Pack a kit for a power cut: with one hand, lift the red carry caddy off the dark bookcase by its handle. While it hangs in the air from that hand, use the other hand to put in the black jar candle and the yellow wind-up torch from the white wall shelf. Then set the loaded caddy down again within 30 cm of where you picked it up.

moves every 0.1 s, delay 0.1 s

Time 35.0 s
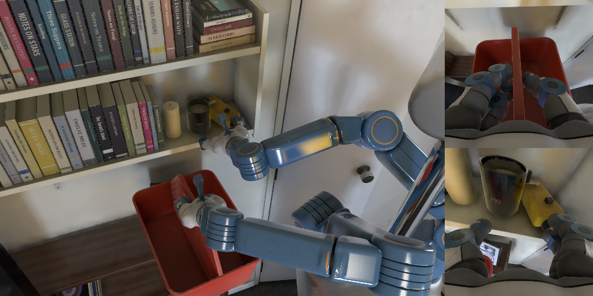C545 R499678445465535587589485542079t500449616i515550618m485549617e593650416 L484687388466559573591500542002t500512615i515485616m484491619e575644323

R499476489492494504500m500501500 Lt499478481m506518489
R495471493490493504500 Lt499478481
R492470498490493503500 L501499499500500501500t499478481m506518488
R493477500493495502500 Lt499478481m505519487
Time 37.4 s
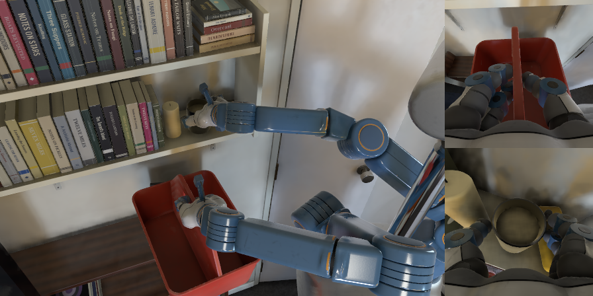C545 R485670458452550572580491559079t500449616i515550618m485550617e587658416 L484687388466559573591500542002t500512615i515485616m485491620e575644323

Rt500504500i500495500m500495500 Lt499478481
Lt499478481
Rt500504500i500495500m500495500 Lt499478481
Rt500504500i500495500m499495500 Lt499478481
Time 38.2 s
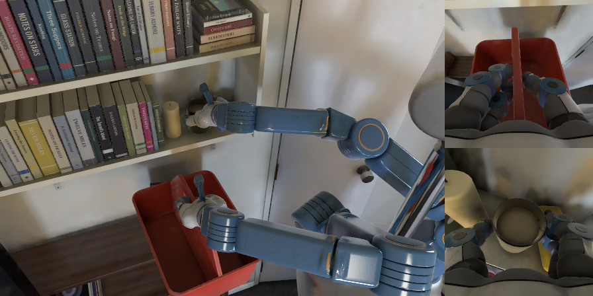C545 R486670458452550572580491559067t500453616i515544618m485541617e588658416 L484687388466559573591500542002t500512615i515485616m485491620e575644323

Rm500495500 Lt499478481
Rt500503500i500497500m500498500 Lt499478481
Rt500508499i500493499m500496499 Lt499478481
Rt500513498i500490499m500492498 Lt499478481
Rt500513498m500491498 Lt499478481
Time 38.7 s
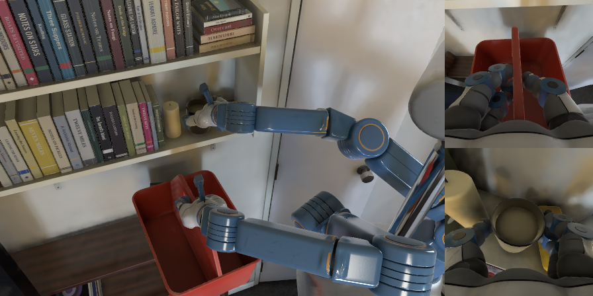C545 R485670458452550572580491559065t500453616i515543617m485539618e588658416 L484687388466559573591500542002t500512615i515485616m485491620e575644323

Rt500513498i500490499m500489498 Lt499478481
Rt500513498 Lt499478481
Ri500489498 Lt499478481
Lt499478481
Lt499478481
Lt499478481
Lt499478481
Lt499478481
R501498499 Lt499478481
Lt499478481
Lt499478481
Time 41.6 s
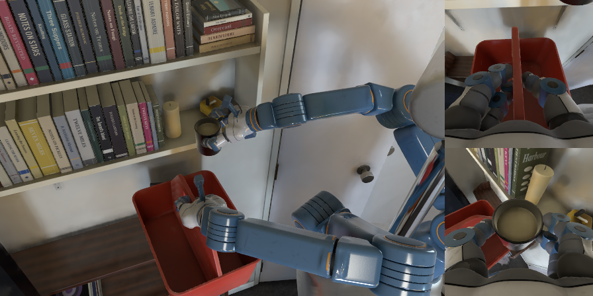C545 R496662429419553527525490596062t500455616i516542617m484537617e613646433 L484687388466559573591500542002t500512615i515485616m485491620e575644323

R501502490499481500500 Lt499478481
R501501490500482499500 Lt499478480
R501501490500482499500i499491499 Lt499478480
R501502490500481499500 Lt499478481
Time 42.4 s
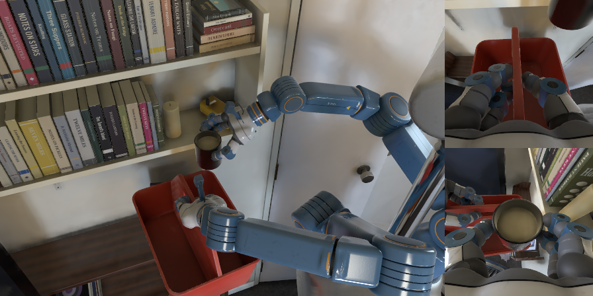C545 R496665421419555479470492595062t500455616i516542617m484537617e612661445 L484687388466559573591500542002t500512615i515485616m485491620e575644323

R497516486501484498500 Lt499478480
R494529484501489497500 Lt499478480
R492538484501494497500 Lt499478480
R493538485501498497500 Lt499478480
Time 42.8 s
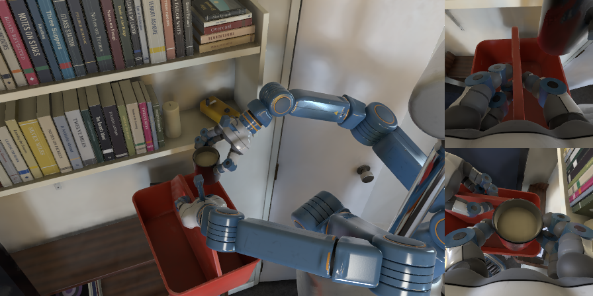C545 R494675415427558463451493587062t500455616i516542617m484537617e606669445 L484687388466559573591500542002t500512615i515485616m485491620e575644323

R495531489501500497500i498490498m504491498 Lt499478480
R497521493 Lt499478480
R499511496501500499500 Lt499478480
R500504499 Lt499478480
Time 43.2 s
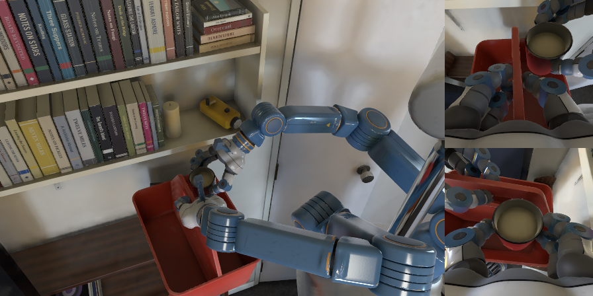C545 R491687411429561464450493586062t500455616i515541617m484537617e603674445 L484687388466559573591500542002t500512615i515485616m485491620e575644323

Lt499478480
Lt499478480
Lt499478480
R501502500500501500500 Lt499478480
R500508500499502499500 Lt499478480
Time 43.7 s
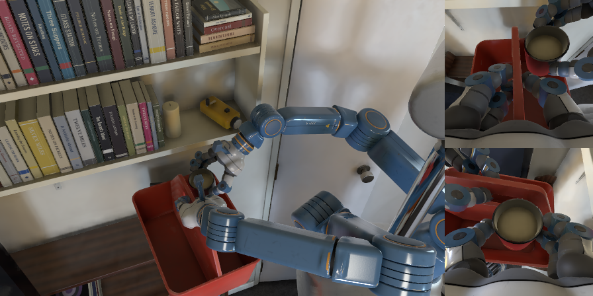C545 R491688410430561464450493586062t500455616i515541617m485537617e603675445 L484687388466559573591500542002t500512615i515485616m485491620e575644323

R499519501499503498500 Lt499478480
R498530502500504496500 Lt499478480
R498536501501505494500 Lt499478480
R498537499502504491500 Lt499478480
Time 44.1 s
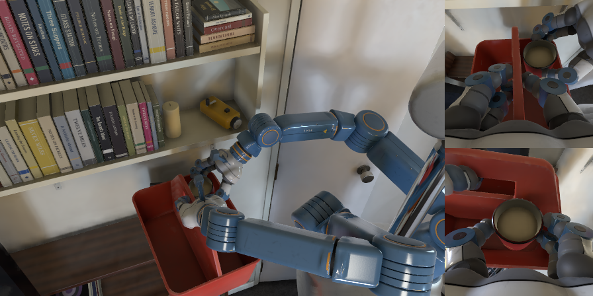C545 R490698411431564467454496589062t500455616i515541617m485537617e602677446 L484687388466559573591500542002t500512615i515485616m485491620e575644323

R497533498502503490500 Lt499478480
R497527498503501489500 Lt499478480
R498520498503500491500 Lt499478480
R499515498503500493500 Lt499478481
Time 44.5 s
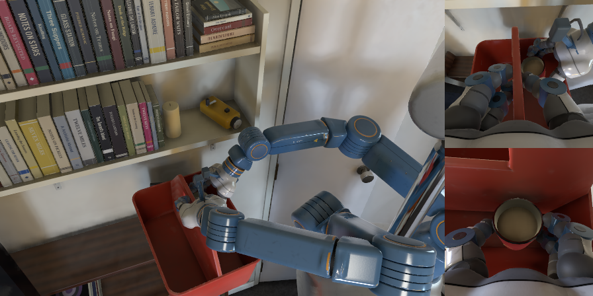C545 R488712410441576472457499590062t500455616i515541617m485537617e597679442 L484687388466559573591500542002t500512615i515485616m485491620e575644323

R500508499502501496500 Lt499478481
R501502500 Lt499478480
Lt499478480
Lt499478481
Lt499478481
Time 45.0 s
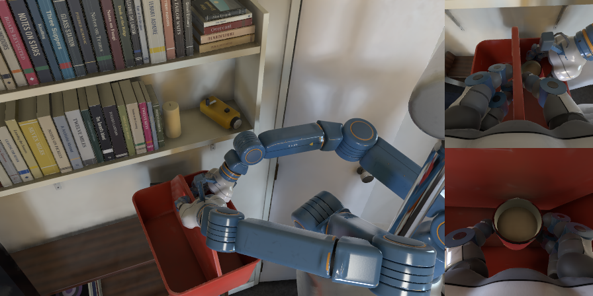C545 R488716410444579475457499590062t500455616i515541617m485537617e594679439 L484687388466559573591500542002t500512615i515485616m485491620e575644323

R500500499500500499500t500509499i497493499m504493499 Lt499478481
R500502499501499498500t500507499i497495499m504495499 Lt499478481
R500505499501499498500t500505499i497496499m504496499 Lt499478481
R499507499501500497500t500504500i498497500m504497500 Lt499478481
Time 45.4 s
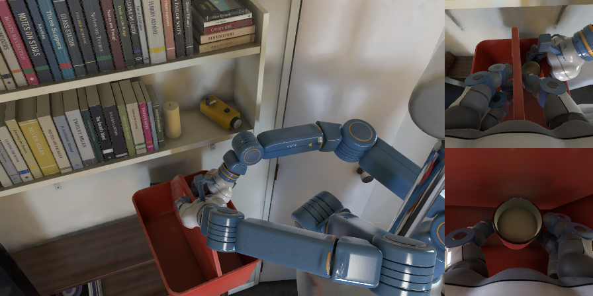C545 R488717410446580475457499590062t500455616i515542617m485538617e593679438 L484687388466559573591500542002t500512615i515485616m485491620e575644323

R499507499501500497500t500503500i498497500m503497500 Lt499478481m506517490
R499505499501500497500i498498500m502498500 Lt499478481
R500504499501500498500t500502500i499498500m500498499 Lt499478480m505517489
Rm499499499 Lt499478480m505519488
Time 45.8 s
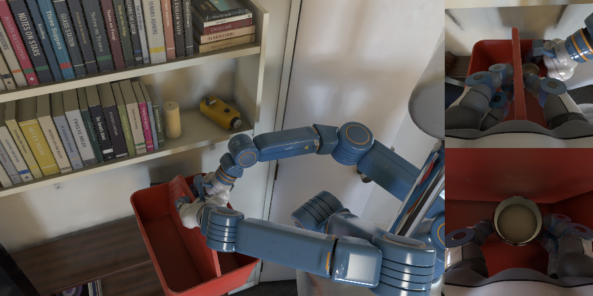C545 R487719409449583476457500590063t500454616i514543617m487538618e591680436 L484687388466559573591501542002t500513615i516486616m485490620e575644323

Ri500498500 Lt499477480
Lt499477480m505517489
Ri501498500
R500501499t500501500i500499500
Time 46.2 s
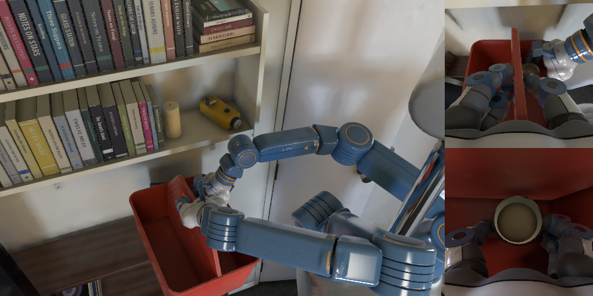C545 R487720409450583476457499590063t500454616i514543617m486537617e591680436 L484687388466560573591501542002t500513615i516486616m485491620e575644323

Rt500499500i499500500
Ri500501500m500501500
Rt500498500i500502500m500502500
Rt500498500i500503500m500503500
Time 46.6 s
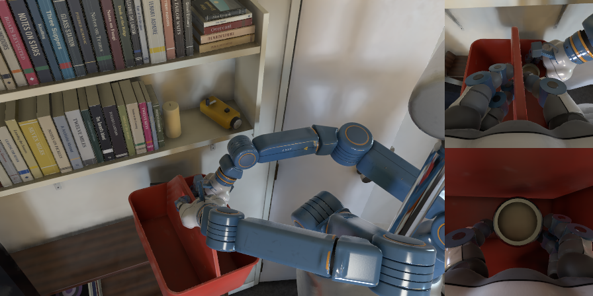C545 R487720409450583476457499590065t500453616i514544617m485538617e591680436 L484687388466560573591501542002t500513615i516486616m485491620e575644323

Rt500497500i500504500m500504500
Rt500493500i500507500m500512500
Ri501506500
Rt500496500m500509500
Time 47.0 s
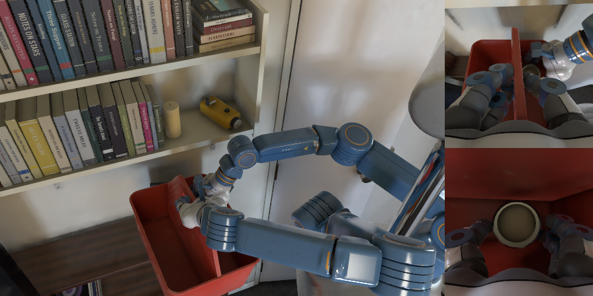C545 R487720409450583476457499590075t500449616i514548618m485544617e590680436 L484687388466559573591501542001t500513615i516486616m485491620e575644323

Rt500499500
R502497501499500501500t500501500
R503492501498500503500
R505484503497499505500m499501500
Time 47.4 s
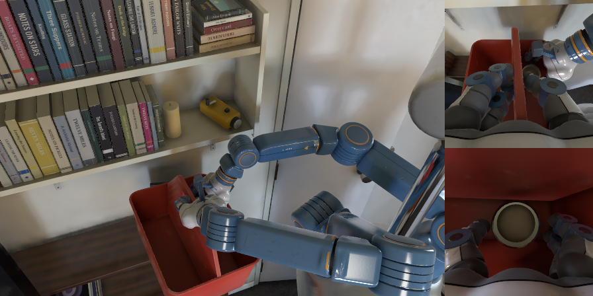C545 R487719409449582475457500590082t500447616i515551618m485551617e591680436 L484687388466559573591500542001t500513615i516486616m485491620e575644323

R508475505494498508500
R510469506492498510500
R512464507492498512500e523504521
R514459510493499511500t500496500i500504500m500505500e521501518
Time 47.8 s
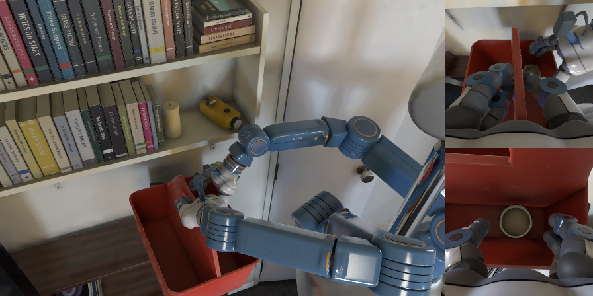C545 R491708412440573467454502589081t500447616i515551618m485551617e597680443 L484687388466559573591501542001t500513615i516486616m485491620e575644323

R515455513494500508500
R516453514495501506500 Lt499477479i498516489m504517489
R517453515496502505500
R517455516497505504500
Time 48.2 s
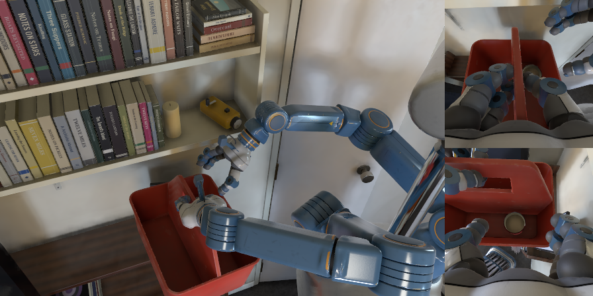C545 R497689417431562462455504589088t500444616i515555618m485555617e607678449 L484687388466559573591501542001t500513615i516486616m485491620e575644323

R516458517498509504500
R512468516499513504500
R507484512500516502500
R504495509501517501500
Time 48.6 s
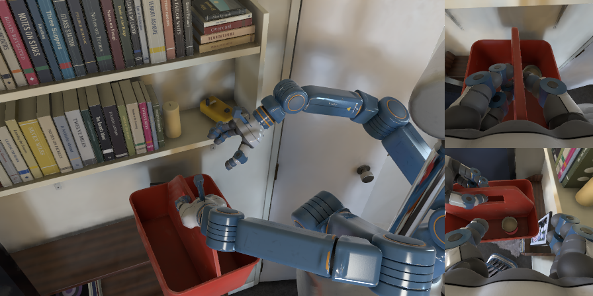C545 R503673425423557472469504595089t500444616i515555618m485556617e616669451 L484687388466559573591501542001t500513615i516486616m485491620e575644323

R503499508501518501500
R503499508501518501500
R503499507501518501500
R503499507502518501500
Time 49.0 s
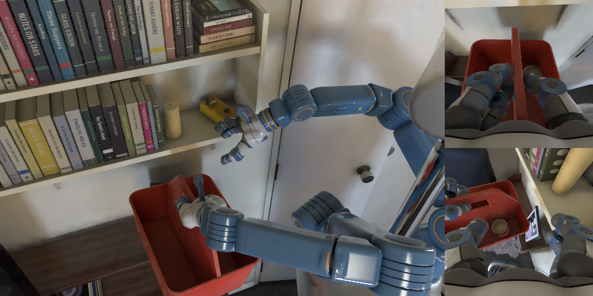C545 R504672428417556495495503600089t500444616i515555618m485556617e622659449 L484687388466559573591501542001t500513615i516486616m485491620e575644323

R503499508502518501500
R502499507501518502500
R502500508501518501500
R503500508501518501500e494488486
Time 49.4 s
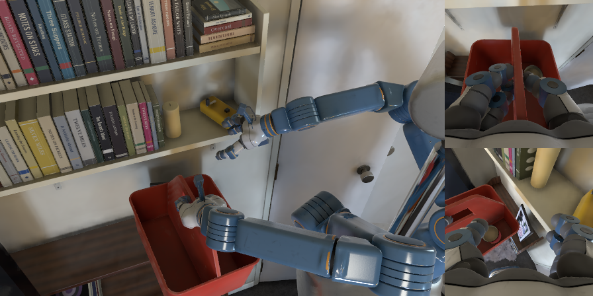C545 R504672432418554519522500597089t500444616i515555618m485556617e624648442 L484687388466559573591501542001t500513615i516486616m485491620e575644323

R503499508501518501500
R502499508501518501500 Lt499477479m504516490
R502499508501518501500
R503499508501519501500
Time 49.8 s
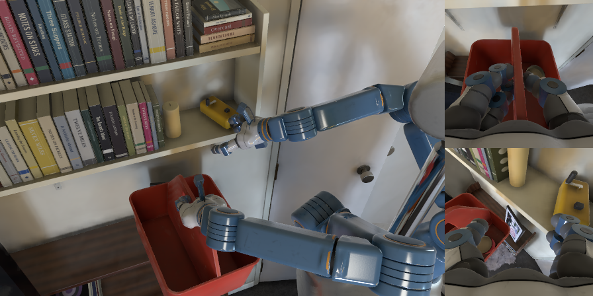C545 R505672435425552541548500588089t500444616i515555618m485556617e621643436 L484687388466559573591501542001t500513615i516486616m485491620e575644323

R503499508501519501500
R502499508501518501500
R502499508501518501500
R502499508502518501500
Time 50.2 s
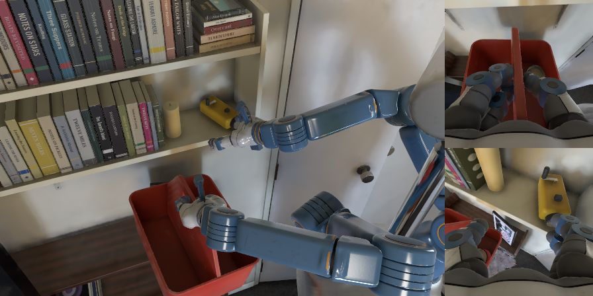C545 R506672439439550561570500571089t500444616i515555618m485556617e614641429 L484687388466559573591501542001t500513615i516486616m485491620e575644323

R502499508502518501500
R502499507501517501500
R503500506501516501500
R503500505501513501500
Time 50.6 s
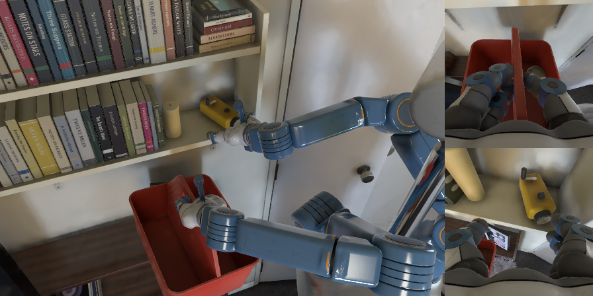C545 R506672442456548576587500550089t500443616i515555618m485556617e606642422 L484687388466559573591501542001t500513615i516486616m485491620e575644323

R502500504501508501500
R501499502501504500500
R501499501500502500500
hold
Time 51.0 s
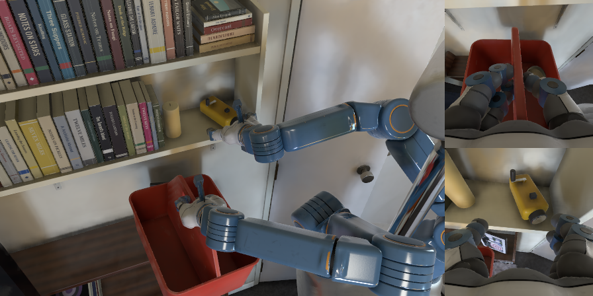C545 R507671444465547581592500540089t500443616i515555618m485556617e601643419 L484687388466559573591501542001t500513615i516486616m485491620e575644323

hold
hold
hold
hold
R501500500 Lt500477478i497516490m503516490
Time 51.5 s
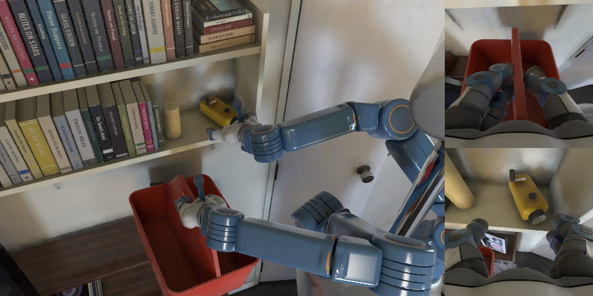C545 R507672444465547581592500540089t500443616i515555618m485556617e601643419 L484687388466559573591501542001t500513615i516486616m485491620e575644323

hold
hold
R501502505501501500500
R500505510502502501500
R499509517504504502500
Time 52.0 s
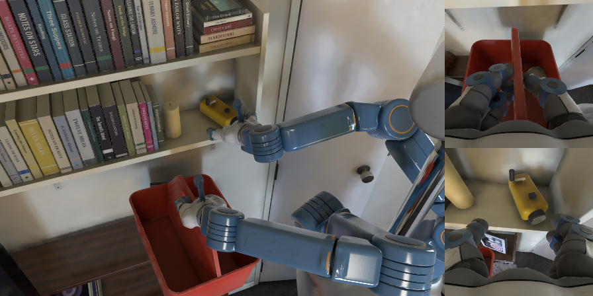C545 R507672445465547581592500539089t500443616i515555618m485556617e601644419 L484687388466559573591501542001t500512615i515486616m485491620e575644323

R498511522504506502500
R498510523503505501500
R498507520502503501500
R498504516
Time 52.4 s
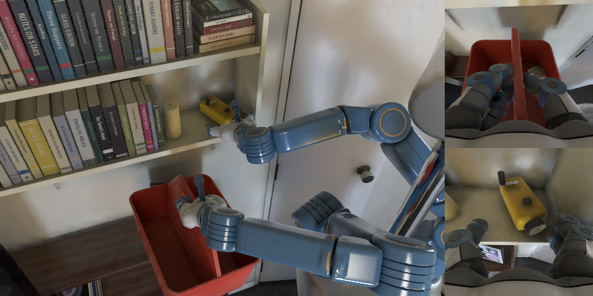C545 R506677453470542586594500533089t500443616i515555618m485556617e598647420 L484687388466559573591501542001t500512615i515486616m485491620e575644323

R498503510e498507507
R498502504500499500500e499505505
R496501500500498500500
R492501497500496500500m500499500
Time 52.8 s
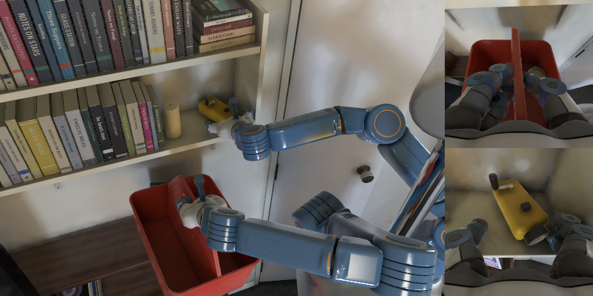C545 R505678458471541586595500532090t500443616i516556617m485556617e597650422 L484687388466559573591501542001t500512615i515486616m485491620e575644323

R490500495500495500500i499500500
R492500495500496500500m500498501
R495500496500497500500
R499500499500497501500
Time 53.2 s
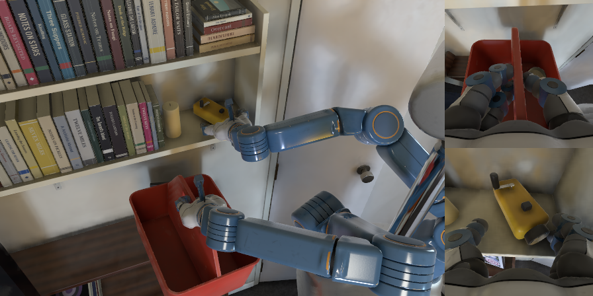C545 R501678456466541585593500537090t500443616i516556617m485557617e596651421 L484687388466559573591501542001t500512615i515486616m485491620e575644323

R502500503500496501500
R503500508499495500500i499499500m500498500
R503500511499495500500
R501500511499494500500m500499500
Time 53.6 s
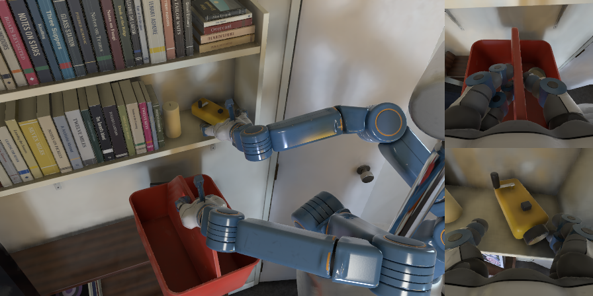C545 R501678457462541583591500542090t500443616i515556617m485555618e598650424 L484687388466559573591501542001t500512615i515486616m485491620e575644323

R500500511499494500500m500501500
R500500509499495500500m500501500
R500500507499496500500
hold
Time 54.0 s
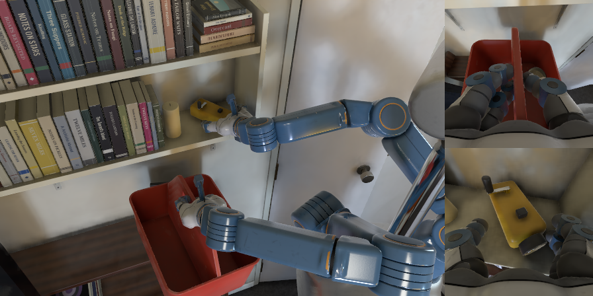C545 R501678462455542579587500549089t500443616i515556617m485555618e602649428 L484687388466559573591501542001t500512615i515486616m485491620e575644323

hold
hold
Rt500505500i500494500m500496500
hold
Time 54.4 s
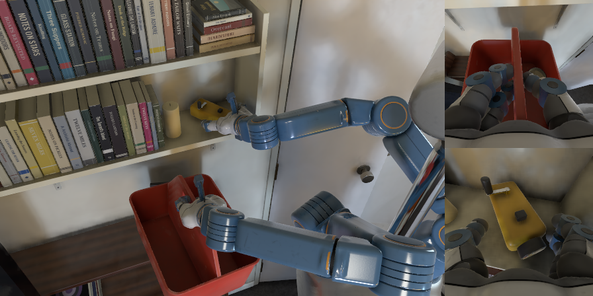C545 R501678462454542578586501551089t500444616i515555617m485555618e603649428 L484687388466559573591501542001t500512615i515486616m485491620e575644323

Rt500505500i500494500m500496500
Rt500505500i500494500m500496500
Rt500505500i500494500m500496500
Rt500505500i500494500m500495500
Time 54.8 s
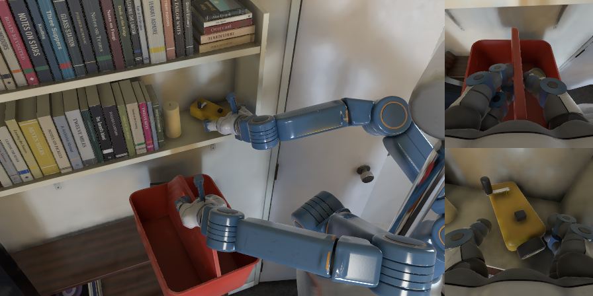C545 R501678462454542578586501551078t500450616i515548617m485551618e603649428 L484687388466559573591501542001t500512615i515486616m485491620e575644323

Rt500505500i500495500m500495500
Rt500505500i500495500m500495500
Rt500505500i500495500m500495500
Rt500505500i500495500m500495500
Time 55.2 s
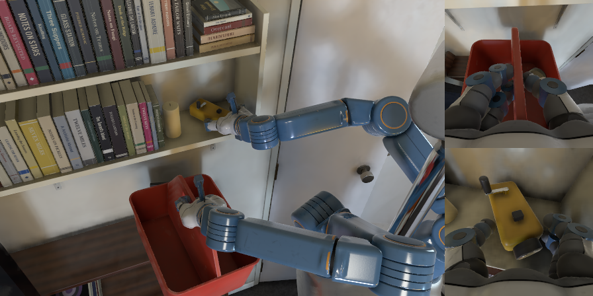C545 R501678462454542578586501551067t500455616i515543617m485547618e603649428 L484687388466559573591501542001t500512615i515486616m485491620e575644323

Rt500505500i500495500m500498500
Rt500499500i500495500m500501500
Rt500505499i500497500m500496500
Rt500515496i500489498m500487498
Rt500525492i500482495m500480496
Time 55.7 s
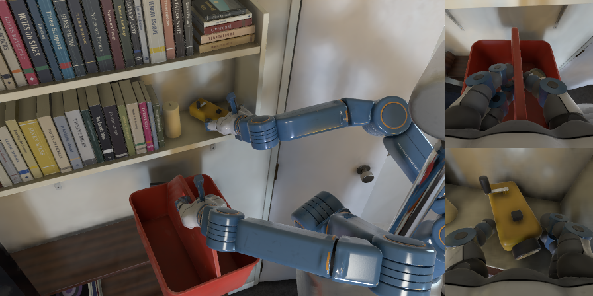C545 R501678462454542578586501551062t500457616i515539617m485545618e603649428 L484687388466559573591501542001t500512615i515486616m485491620e575644323

Rt500526491i500480494m500479495
Rt500526490i501479494m500478495
Rt500526490
hold
hold
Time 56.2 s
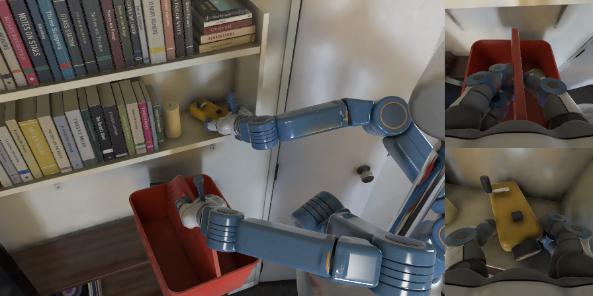C545 R501679462454542578586500551058t500459616i515537617m484542617e603649428 L484687388466559573591501542001t500512615i515486616m485491620e575644323

R500495496
R500489489 Lm503515491
R503483477500499499500
R508479467499496499500
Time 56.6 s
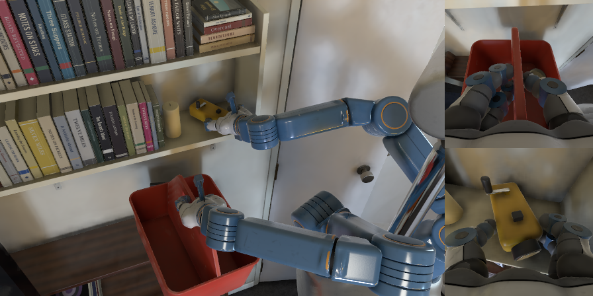C545 R501676459454543578586500551058t500459616i514538617m484542617e603648427 L484687388466559573591501542001t500512615i515486616m485491620e575644323

R514479457498491499500
R518480453498488499500
R520483454499486498500
R519486458499484496500e528484502
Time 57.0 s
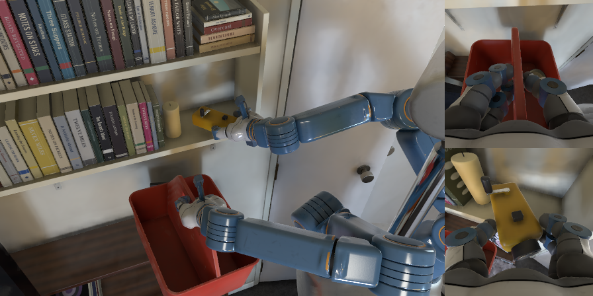C545 R507667441444546569578500563058t500459616i514538617m484542617e610640424 L484687388466559573591501542001t500512615i515486616m485491620e575644323

R517492466500482494500
R515497474501482494500
R514499479501482494500
R514500481501482493500
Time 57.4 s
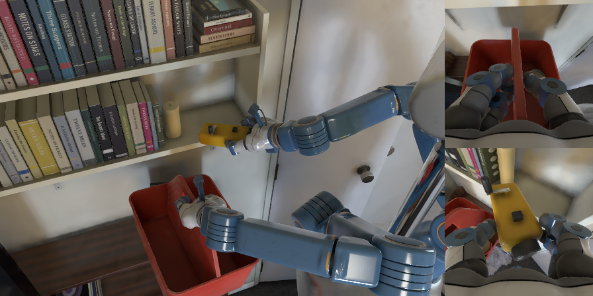C545 R514665427432551553558493581058t500459616i514538617m484542617e622634426 L484687388466559573591501542001t500512615i515486616m485491620e575644323

R513500482501482493500
R513500481501482494500
R513500481502482494500
R513500482502482494500
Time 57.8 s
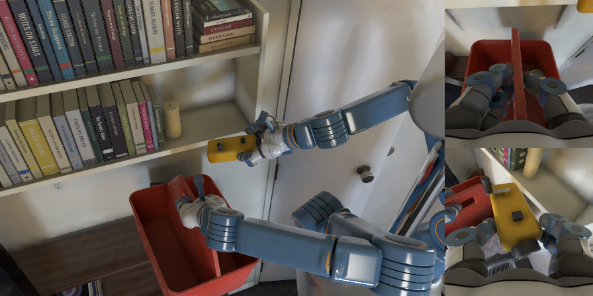C545 R520665419426557535533487593058t500459616i514538617m484542617e631633429 L484687388466559573591501542001t500512615i515486616m485491620e575644323

R513500482501483494500e511507513
R514500482501483493500
R513500482501482493500
R513500481501482494500
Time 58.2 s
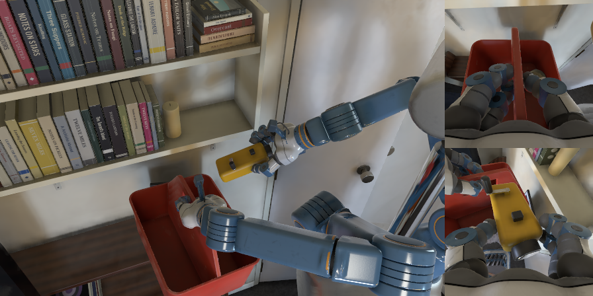C545 R525666411425564516506482598058t500459616i514538617m484542617e635636434 L484687388466559573591501542001t500512615i515486616m485491620e575644323

R513500481502482494500i501480493m502480495
R512501481502483493500
R507507478502484492500
R500515474503487492500
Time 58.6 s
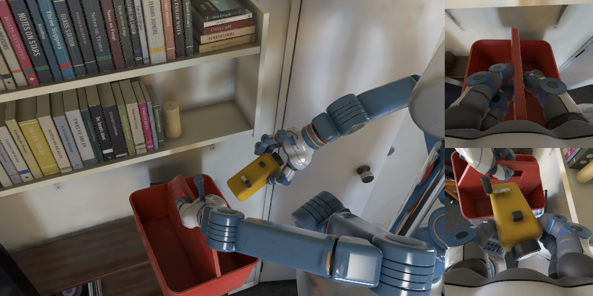C545 R530666402430572498478480595058t500459616i515537617m485542617e636640439 L484687388466559573591501542001t500512615i515486616m485491620e575644323

R489523473504493493500
R481529475505499494500
R478530477505503495500
R479528481505505496500
